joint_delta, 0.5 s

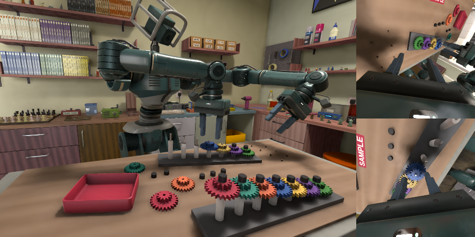R joints 93 19 -96 89 -87 85 -36, 473 -38 107, 0 1 -100, -96 -26 0, 46. L joints 89 16 -103 18 141 -104 -25, 585 181 136, -33 -59 -74, -38 -64 67, 60. Torso joints 428. Base. Camera 864 -470 278, -78 59 -20, 60 80 2

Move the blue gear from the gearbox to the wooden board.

R473500483498476475500500 L500501500501500500500500 B500500500
